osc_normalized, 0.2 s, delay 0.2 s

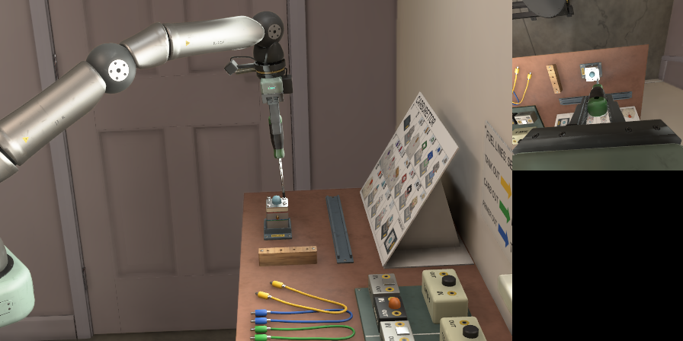R 748 -41 255, 6 -1 -100, 58 82 3, 32. Base. Camera -308 -1557 845, 51 78 -35, 82 -56 -5

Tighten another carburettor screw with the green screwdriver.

[0.004, 0.000, 0.000, 0.000, 0.000, 0.000, 0.53, 0.000, 0.000, 0.000]
